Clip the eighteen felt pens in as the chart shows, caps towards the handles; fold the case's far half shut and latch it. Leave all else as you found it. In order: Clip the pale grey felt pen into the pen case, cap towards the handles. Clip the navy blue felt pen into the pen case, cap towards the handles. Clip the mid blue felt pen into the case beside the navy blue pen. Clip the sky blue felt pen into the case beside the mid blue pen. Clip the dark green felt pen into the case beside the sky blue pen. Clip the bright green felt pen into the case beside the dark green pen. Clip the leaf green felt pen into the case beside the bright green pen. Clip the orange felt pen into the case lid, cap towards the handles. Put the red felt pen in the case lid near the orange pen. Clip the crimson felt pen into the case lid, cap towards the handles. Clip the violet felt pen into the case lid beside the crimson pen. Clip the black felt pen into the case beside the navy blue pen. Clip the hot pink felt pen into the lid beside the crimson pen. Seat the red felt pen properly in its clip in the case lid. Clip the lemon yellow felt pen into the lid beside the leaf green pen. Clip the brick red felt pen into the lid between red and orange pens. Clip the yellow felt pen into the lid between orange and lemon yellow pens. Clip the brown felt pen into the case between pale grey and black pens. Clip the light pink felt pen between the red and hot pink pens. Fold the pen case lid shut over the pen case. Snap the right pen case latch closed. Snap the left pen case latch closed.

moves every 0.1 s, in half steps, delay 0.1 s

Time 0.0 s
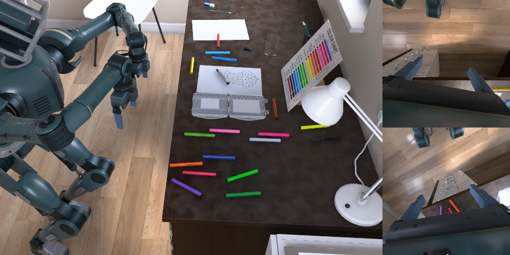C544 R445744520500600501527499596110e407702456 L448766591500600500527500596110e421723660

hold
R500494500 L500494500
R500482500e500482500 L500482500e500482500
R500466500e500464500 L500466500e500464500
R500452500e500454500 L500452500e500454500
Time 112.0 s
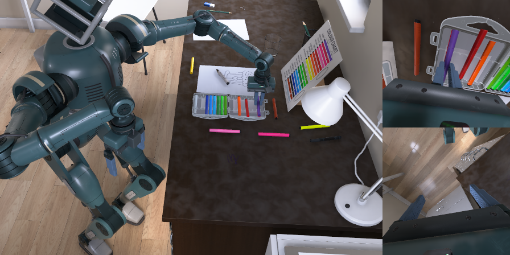C544 R457719446500600500555500584110e391685418 L574790590500600499400500505011e512714627

L500492500
L502484501
L506482500
L515490500
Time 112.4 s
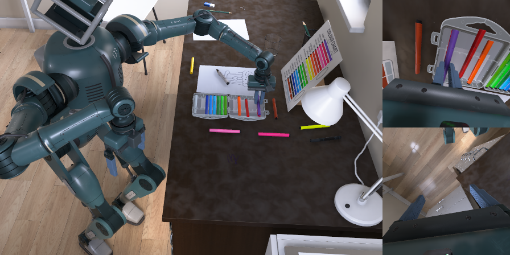C544 R457719446500600500555500584110e391685418 L574787590500600500400500505011e512713627

L520498498
L516506498
L509512499
L504512500
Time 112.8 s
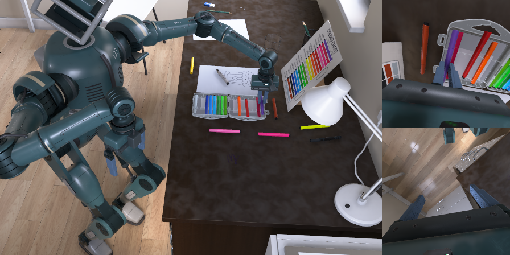C544 R457719446500600500555500584110e391685418 L577788590500600500400500505011e514714624

L502508501
hold
hold
hold
L500500500500500500510
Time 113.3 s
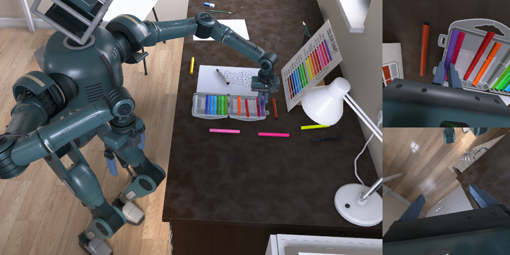C544 R457719446500600500555500584110e391685418 L578789590500600500400500505011e514715624

L500500500500500500506
hold
hold
L500494500
L500486500
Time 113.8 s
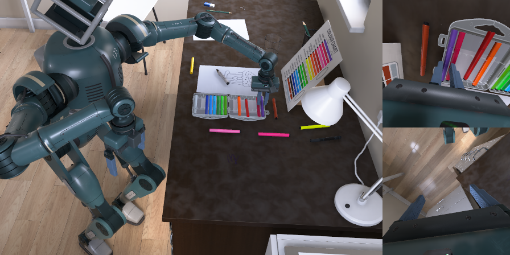C544 R457719446500600500555500584110e391685418 L578789590500600500400500505017e514715624

L500484500
hold
hold
hold
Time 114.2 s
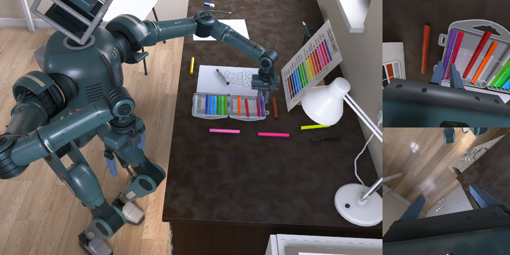C544 R457719446500600500555500584110e391685418 L578787590500600500400500505017e513714624

L500500500500500500483
hold
hold
hold
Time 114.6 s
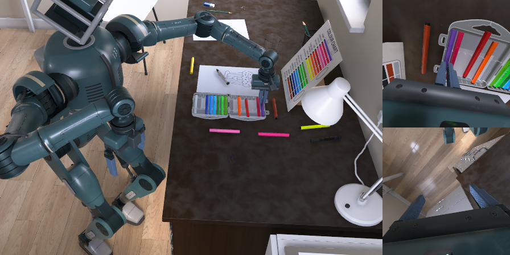C544 R457719446500600500555500584110e391685418 L578787590500600500400500505000e513714624

L500506500
L500512500
L500518500
L500518500
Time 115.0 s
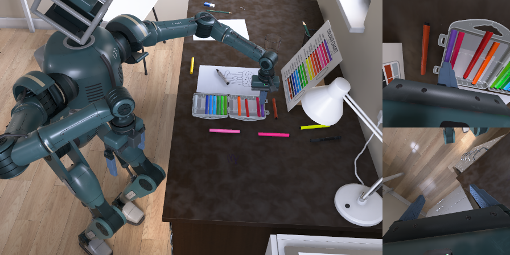C544 R457719446500600500555500584110e391685418 L578789590500600499400500505000e514715624

L497520501
L497518501
L497516501
hold
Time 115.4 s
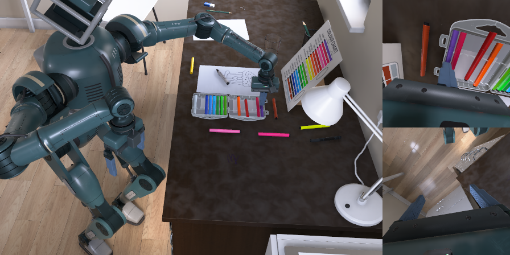C544 R457719446500600500555500584110e391685418 L578790590501600499400501505000e514715623

hold
L497498501
L499482502
L500478500
hold
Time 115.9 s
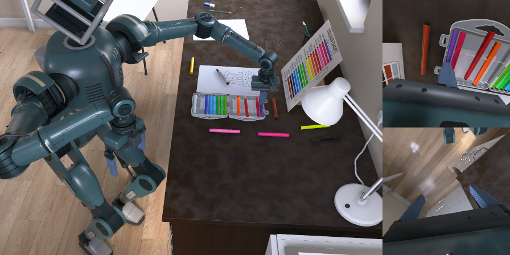C544 R457719446500600500555500584110e391685418 L578787590500600500400500505000e513714624

L500498500
hold
hold
hold
L500484500
